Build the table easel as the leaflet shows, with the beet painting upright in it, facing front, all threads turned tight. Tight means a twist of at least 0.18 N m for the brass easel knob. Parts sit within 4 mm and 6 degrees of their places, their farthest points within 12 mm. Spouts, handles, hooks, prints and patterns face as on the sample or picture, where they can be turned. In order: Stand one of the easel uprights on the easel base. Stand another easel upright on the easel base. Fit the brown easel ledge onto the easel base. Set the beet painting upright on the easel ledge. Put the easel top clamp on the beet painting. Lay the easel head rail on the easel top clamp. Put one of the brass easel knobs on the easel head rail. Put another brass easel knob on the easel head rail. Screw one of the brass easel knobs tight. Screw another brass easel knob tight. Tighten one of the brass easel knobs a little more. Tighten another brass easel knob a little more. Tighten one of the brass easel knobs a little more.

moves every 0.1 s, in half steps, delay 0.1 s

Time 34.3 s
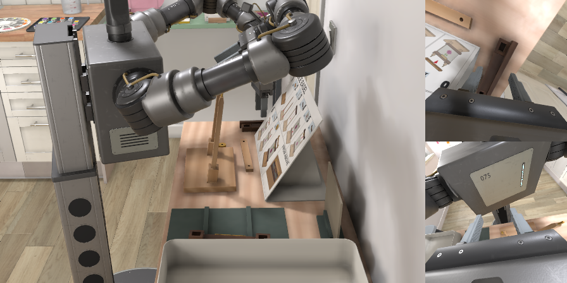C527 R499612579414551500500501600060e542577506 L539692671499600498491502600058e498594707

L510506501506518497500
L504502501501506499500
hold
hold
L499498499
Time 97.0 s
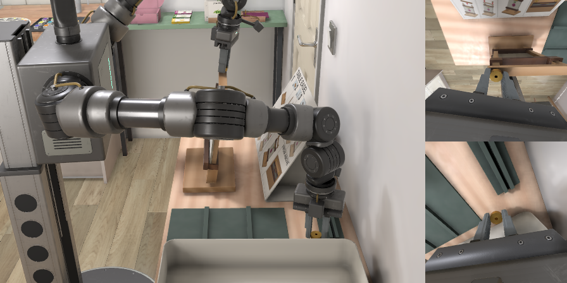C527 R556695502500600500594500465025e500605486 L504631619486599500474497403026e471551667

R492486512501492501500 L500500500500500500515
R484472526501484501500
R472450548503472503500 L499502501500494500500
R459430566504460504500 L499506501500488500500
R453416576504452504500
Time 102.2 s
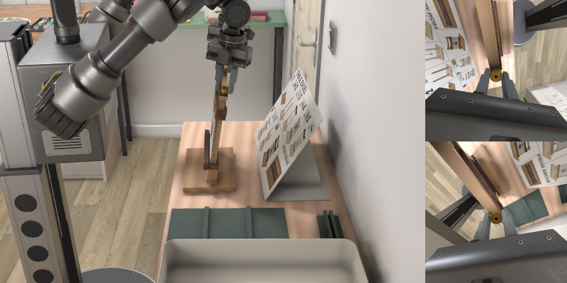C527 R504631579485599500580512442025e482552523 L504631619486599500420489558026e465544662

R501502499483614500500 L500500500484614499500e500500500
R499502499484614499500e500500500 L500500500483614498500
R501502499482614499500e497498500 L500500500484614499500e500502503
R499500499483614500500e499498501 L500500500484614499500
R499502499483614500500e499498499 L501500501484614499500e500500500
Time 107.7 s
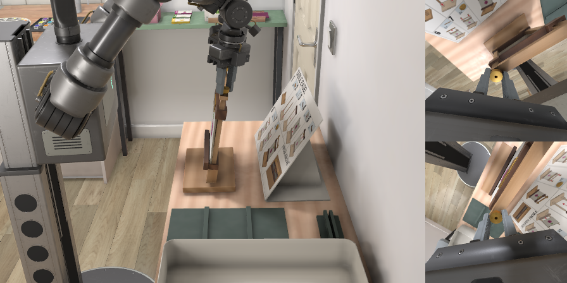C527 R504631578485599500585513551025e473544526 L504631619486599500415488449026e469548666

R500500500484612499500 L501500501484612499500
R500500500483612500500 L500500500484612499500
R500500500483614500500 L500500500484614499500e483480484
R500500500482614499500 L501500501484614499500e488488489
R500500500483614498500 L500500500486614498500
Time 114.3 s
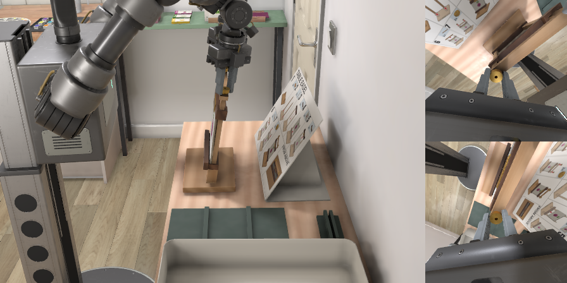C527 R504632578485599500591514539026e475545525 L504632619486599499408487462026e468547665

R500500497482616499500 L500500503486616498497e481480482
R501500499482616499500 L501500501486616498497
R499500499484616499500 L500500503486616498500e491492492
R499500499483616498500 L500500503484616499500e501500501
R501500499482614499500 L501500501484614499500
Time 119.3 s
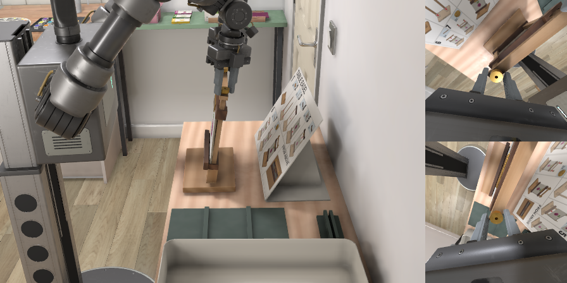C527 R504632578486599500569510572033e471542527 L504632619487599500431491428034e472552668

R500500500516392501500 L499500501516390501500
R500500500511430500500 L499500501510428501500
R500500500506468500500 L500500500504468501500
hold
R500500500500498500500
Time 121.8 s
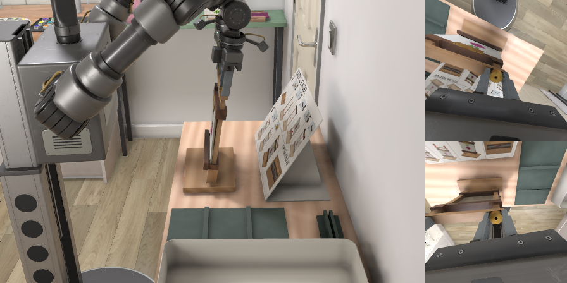C527 R504632578485599500495499400025e483553522 L502632620486599500506501600026e464543663

R500500500482616499500e500500500 L500500500483616500500e502502504
R501500499482616499500e500500500 L500500500484616499500
R501500499483614500500e497496500 L500500500484614499500e502502504
R500500500483614498500 L499500499483614500500
R500500500483614498500e500500500 L499500499483614500500e502504504
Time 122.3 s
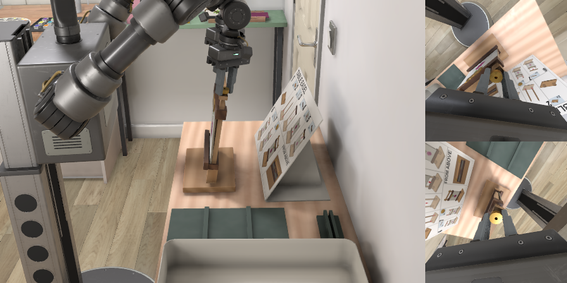C527 R504632578485599500411487457025e483553522 L502632620487599500589512543026e464543663

R500500500484614499500e500500500 L500500500483614500500
R500500500484614499500e497498500 L500500500483614500500e503502503
R500500500483614500500e501500499 L497500500483616500500e506504505
R500500500483614500500e497498500 L499500499483614500500e501502501
R500500500484608499500 L500500500486608500500
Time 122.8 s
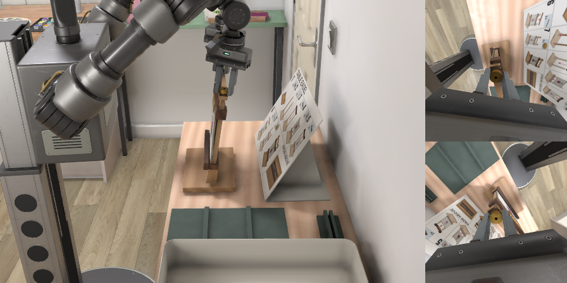C527 R504632578485599500419488557025e483553522 L503632620486599499581511442026e464543664

R500500500490572499500 L506500500492572500500
R501500499496530499510 L511502500497530500510
R501500499500496500508 L511502500500494500508
R501500499503474500500e493490502 L506500500503472500500
R500500500506462500500 L500500500506464500500
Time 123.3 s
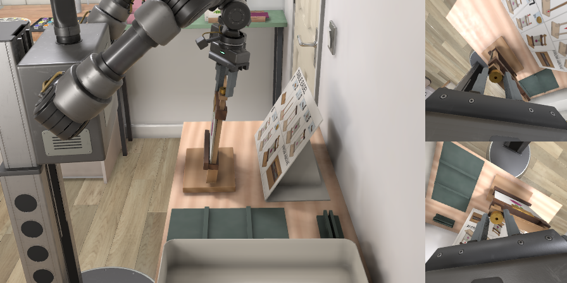C527 R504632578485599500435490575033e484553522 L505632620486599500565509425034e464543662

R499500501506460500500 L499500501506462500500
R500500500506462500500 L500500500506462500500
R500500500507456498500 L500500500506456500500
R500500500511430500500e484484502 L500500500508430500500
R500498500514402500500 L500500500514402500500
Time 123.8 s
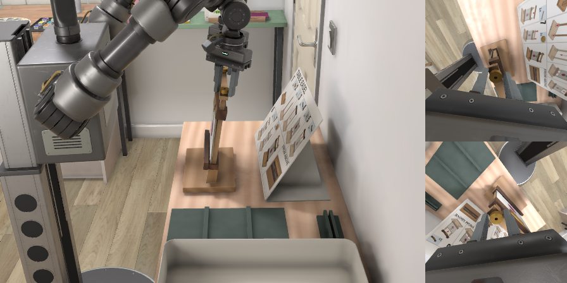C527 R504632578486599500408487538033e481551522 L505632620486599500591513462034e466545664

R497498500516390501500 L499500499516390501500
R497500500516386501500 L499500499516386501500
R500500500517384500500e478480509 L500500500517384500500
R501500501517384500500 L500500500517384500500
R500500500517386500500 L500500500516384501500
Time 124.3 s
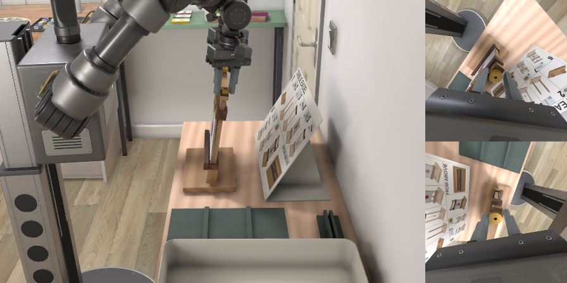C527 R504632578486599500422488438033e476546525 L504632620486599500578511561034e470550667

R499500499517386500500e478480509 L500500500516386501500
R500500500517384500500 L500500500517386500500e501500501
R500498500516386501500 L500500500517386500500
R499498499517386502500e492494506 L497498500516384501500e496496496
R500500500518386501500e501502496 L500500500516384501500
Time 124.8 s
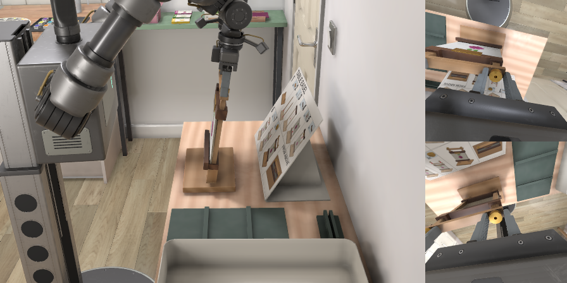C527 R504632578485599499516502401033e471542528 L504632620486599499485498599034e472552668

R501502499517386500500e500500497 L500500500516386501500e496494496
R501500499517384500500e500500500 L500502500516384501500
R499500501517384500500e501502499 L497500500517384500500e499498499
R499500501517386500500e501500499 L500500500516386501500e500500497
R500500500516386501500e500500500 L499500499516386501500e498496496
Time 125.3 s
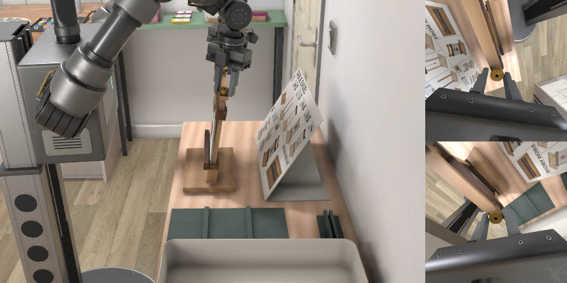C527 R504632578486599500593513466033e471542527 L504632620487599500407488535034e472552668

R500500500517384502500e500500500 L500500500516384501500e501502499
R500500500518386501500e497498500 L500500500516386501500e499498499
R500498500517386500500e499498499 L500500500516386501500
R499498499517384500500e504502498 L499498499517384500500e501502499
R500500500517384500500 L500500500516384501500e499500499
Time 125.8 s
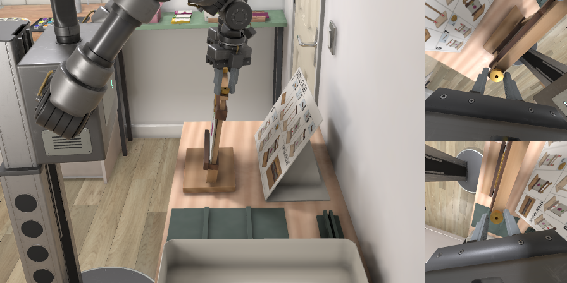C527 R504632578486599500575511566033e471542527 L504632620487599500425490435034e472552668

R500502500517384500500 L500500500516384501500
R500500500516392501500 L500500500516392501500
R500500500510428501500 L499500501510428501500e506504503
R500500500506468500500 L500500500504466501500
R499500499501490499500
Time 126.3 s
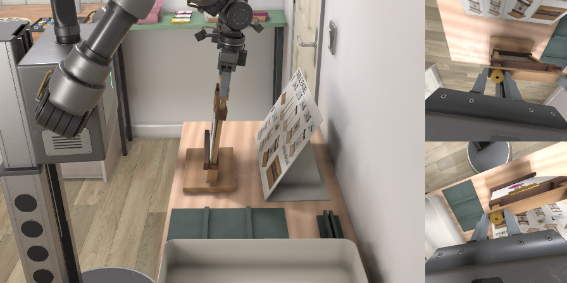C527 R504632578485599500509501600033e468540529 L504632620486599500491498400034e473553668

R499498499500498500500
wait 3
R500500500
hold
R500500503
hold
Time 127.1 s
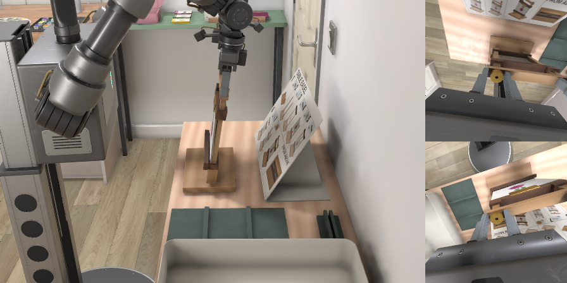C527 R504632578485599500508501600033e468540529 L504632619486599500491498400034e473553668

hold
hold
hold
R499500499493546499489 L500500500493546499488e490488496
R500500500486594500500 L500500500487594499500
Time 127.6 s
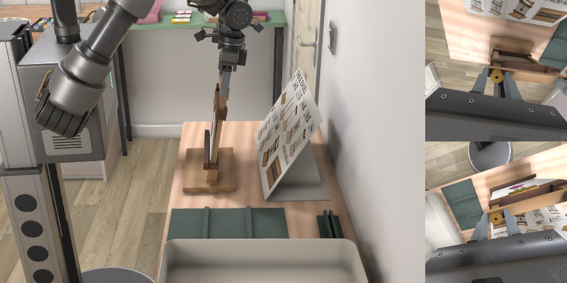C527 R504632578486599500520503598033e469540529 L504632620486599499479496402034e472552668

R501500499483614500500 L494498500484614499500
R501500499484614499500 L492498500484614499500
R500500500484614499500 L490498502484614499500e479478494
R501500499484610499500 L489500500484610499500e477478492
R499500499500500500496 L499500499500500500500
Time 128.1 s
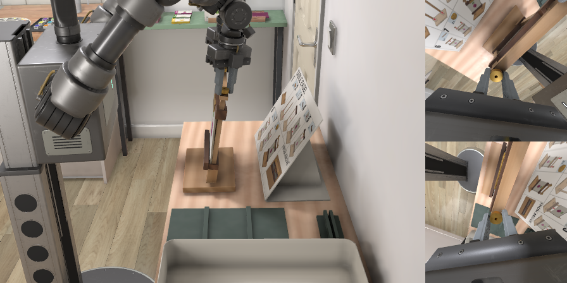C527 R504632578485599500594514531026e474545525 L503632620487599500406487469026e467547667

hold
hold
hold
hold
R500498503500504500490 L499498499500504500490
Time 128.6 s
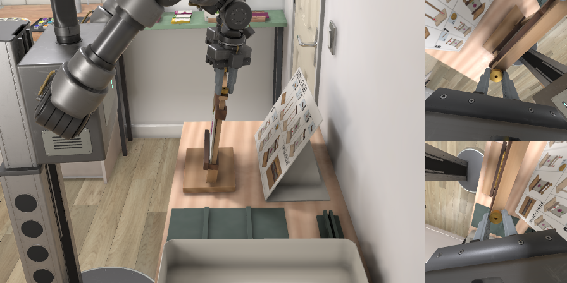C527 R504632578485599500586513549026e473544526 L503632620487599500413488451026e469548667

R502498504497530500500 L496496499494530500500
R502496504493554499500 L493494496492554500500
R502496504494542500500 L493494496494542500500
hold
hold
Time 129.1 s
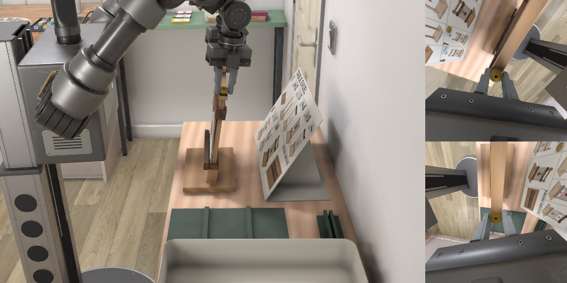C527 R503632578485599500596515525025e475545525 L503632620487599500404487476025e468547666

hold
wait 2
R504498504499518499500 L494494495497518500500
R504498504496532499500 L494494495494532500500
R504498504499526499500 L494494495496526502500
hold
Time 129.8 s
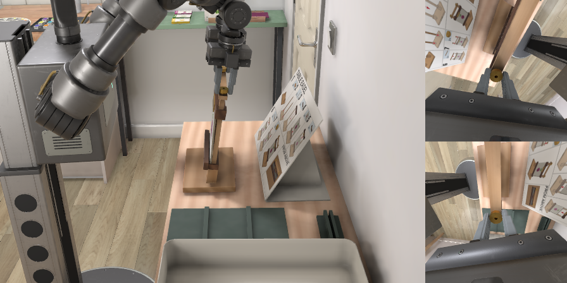C527 R503632578485599499598515513026e476546525 L503632620487599500402487488025e467547666

hold
R503498503499516499500 L501496496497516500500
R503496503496526499500 L506496497494526500500
R503496503497522497500 L506496497496522502500
R501498501
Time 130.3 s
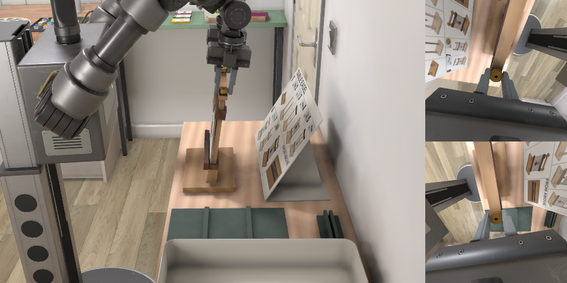C527 R503632579485599500599515500025e476546525 L504632620486599500401486501025e467547665

hold
hold
R499498501494542500500 L500498497
R499498501489576500500
R500498500492560500500
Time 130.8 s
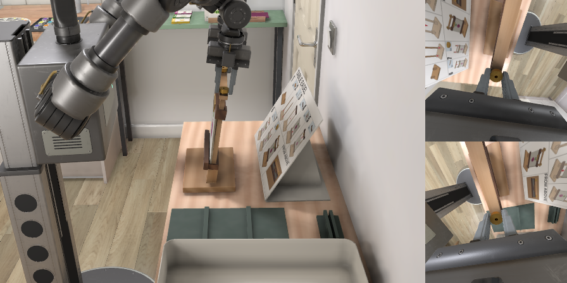C527 R504632579485599500597514479025e478548524 L504632620486599500401486503025e467547665

hold
hold
hold
L494498497
R499498499500502500500 L489496497
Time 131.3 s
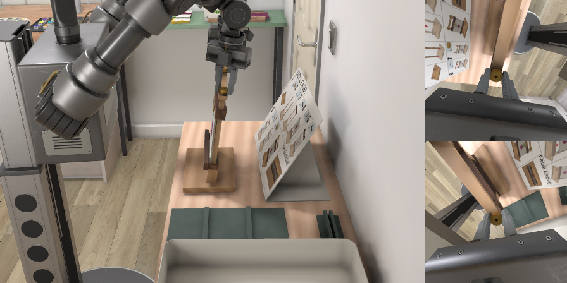C527 R504632579485599500592514463025e478548524 L504632620486599500401486503025e467547665

L489496497500500500500
R501498499500502500519 L491498497500500500519
hold
L496498499
hold
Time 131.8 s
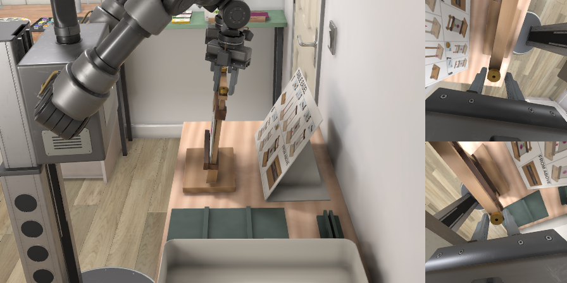C527 R504632579486599500592513462044e478548524 L502631619487599500401487503044e467546666

R500498500 L501498501
R500492500 L501492501e493492496
R501480499 L501480501e487486493
R501462493 L502462507e479480494
R501450482 L502450518
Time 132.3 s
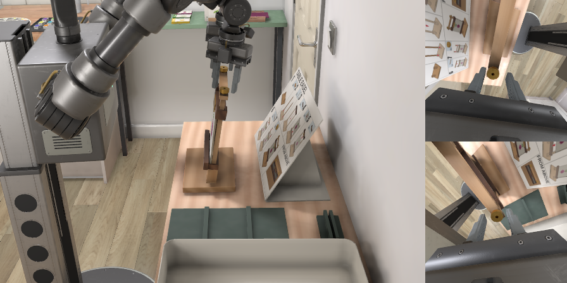C527 R504627578485599500591513462044e476546524 L503627620487599500401487503044e464544665

R496454452 L494452547
R491464422 L485462577e466488553
R486472404 L480472594e465494569
R483478404e460478423 L482480595e461494562
R486486424 L482486577
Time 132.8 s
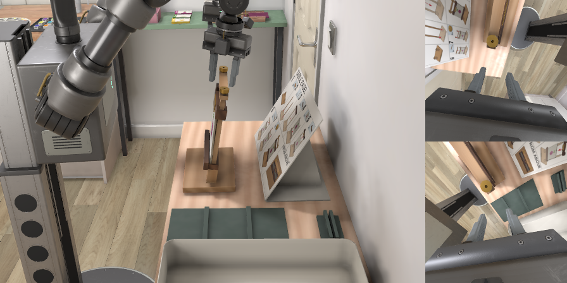C527 R502618559486599500592513462044e467540508 L500618639487599499401487503044e455540677

R491490448 L487490551
R496496475 L495496526
R500498492 L500500508
hold
R500500500
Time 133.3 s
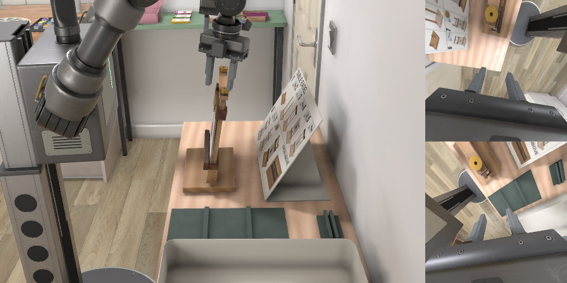C527 R500617552485599500592514462044e464539503 L498617646487599500401487503044e451540681

R499500501 L500500497
R500502514 L502502486
R507506531 L509504470
R513510556 L517508444
R516512579 L523514423
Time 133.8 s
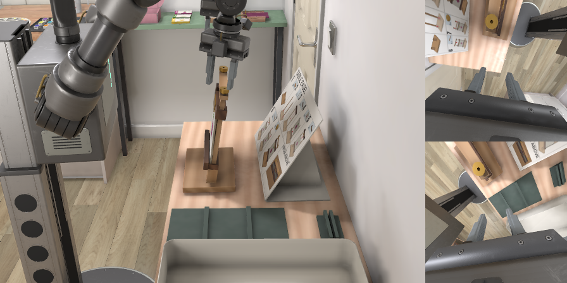C527 R502618558486599500591513462044e467540509 L500617640487599500401487503044e455540676

R517514590 L526516412
R517516587501500499500 L524518413499500501500e539512432
R511528570 L518528429e535516451
R503540547 L508540450
R498544523 L501544473
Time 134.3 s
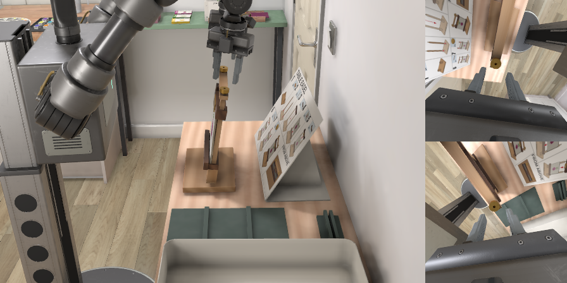C527 R505624578486599500592513462044e474545525 L505624620486599500401486503044e465544663

R496540507 L497540492
R496528502 L496528502
R496516499 L496518502
R497508500
hold
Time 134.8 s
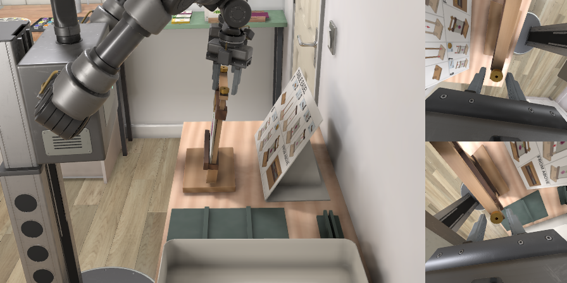C527 R504631579486599500592513462044e478548524 L504631619486599500401486503044e469548665

L500500500
R500500497500500500460 L500500500500500500460
R499498499500500500460 L500500500500500500460
R500498500500500500460 L500500500500500500460
R500500500500500500464 L500500500500500500460
L500500500500500500472
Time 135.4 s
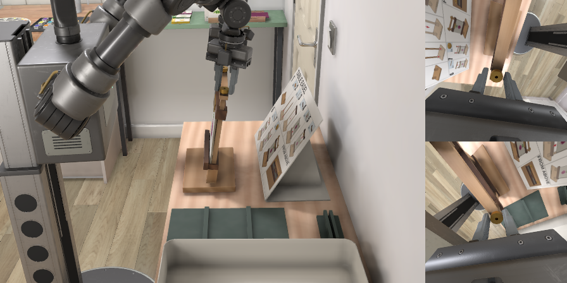C527 R504631579486599500592513462025e478548524 L504631619486599500401486503026e469548665

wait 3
L500500500
R496500502 L497500500
R493500502 L494500500
R493502502 L494502500
R494506500 L494506500
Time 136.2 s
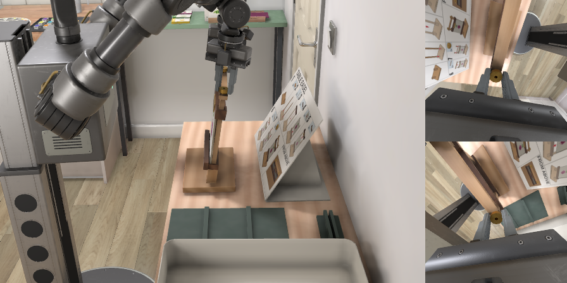C527 R504631579487599500592512462025e478548523 L504631619487599500401487503025e468548666

R496510502 L497508500
R497512500 L497510500
R497516500 L497514500
R497518500 L497518500
hold
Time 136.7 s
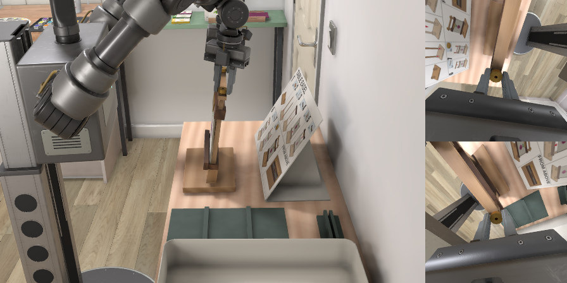C527 R503631579487599500592512462025e478548523 L503631619487599500401487503025e469548666

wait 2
R501514501 L501514499
R501510501 L503508500
R501506501 L503506500
R501504501500500503519 L500502500501500501519
R500502500
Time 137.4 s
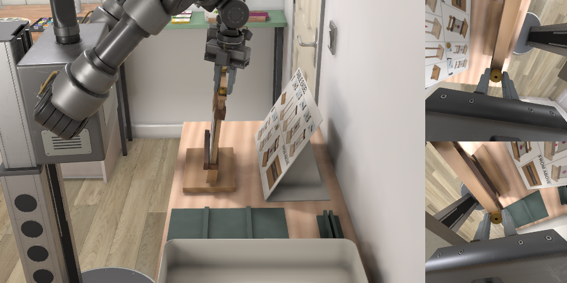C527 R503631579486599500592513462025e478548523 L503631619486599500401486503025e469548666

R499502501500500500500
L500500500
R500500500
hold
hold
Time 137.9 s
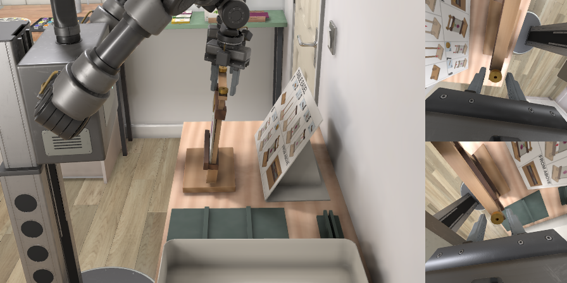C527 R503632579486599500592513463044e478548523 L503632619486599500401486503044e469548666

R500492500 L501492499
R501480499 L503480500
R504462493 L502462507
R502452480 L501452520
R496454452 L494454547e462472519
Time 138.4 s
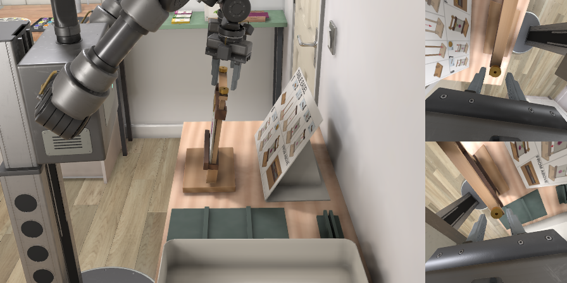C527 R504626578486599500592513463044e476546524 L504626620486599500401486503044e467546665

R488464423 L487462575e455474542
R486472404 L482472595e452480559
R484480403 L480480597e455486559
R486486424 L482486577e464490543
R491492448 L487490551e475494526
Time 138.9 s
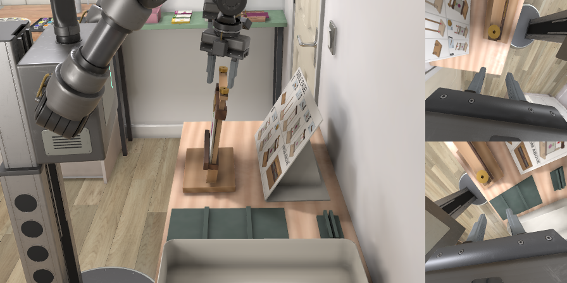C527 R500618555486599501592513462044e467540504 L500617643486599500401486503044e454540678

R496496475 L495496526e488498510
hold
hold
hold
hold
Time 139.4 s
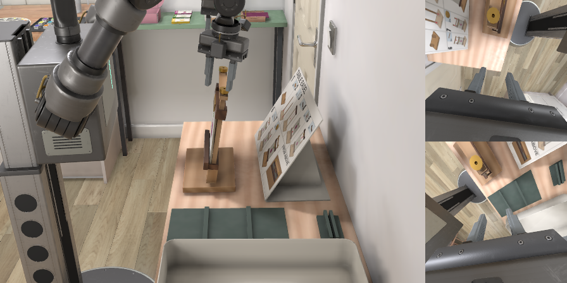C527 R500617552486599500592513463044e465539502 L499617646486599500401486503044e452540679

hold
hold
hold
hold
hold
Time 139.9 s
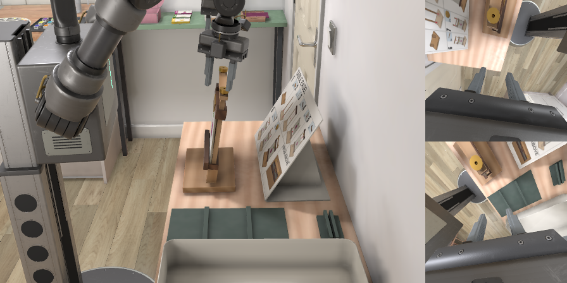C527 R500617552486599500592513463044e465539502 L499617646486599500401486503044e452540679

hold
hold
hold
hold
hold
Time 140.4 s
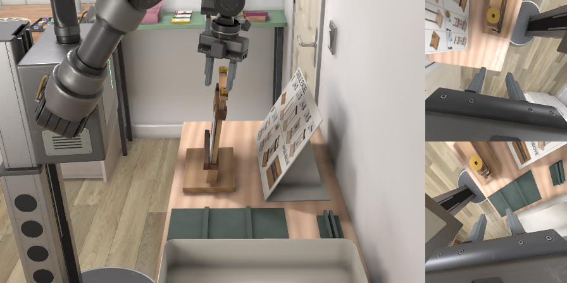C527 R500617552486599500592513463044e465539502 L499617646486599500401486503044e452540679

done
